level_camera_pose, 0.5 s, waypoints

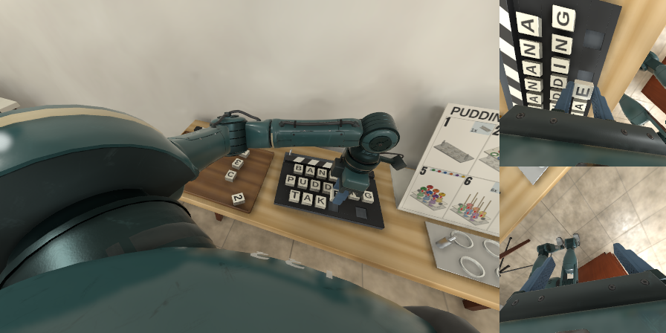R 409 264 -94, 0 100 1, 71 1 -70, 110. L 239 439 304, -2 100 1, -30 1 -95, 33. Base. Head 45 47. Camera 510, 0 73 68, 100 0 0
R602566226500600501571501430110 L560610326498600501470501405033 B500500500 E500500

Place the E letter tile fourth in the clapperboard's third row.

R602566226500600500571500429110 L561614325498600501471501404028
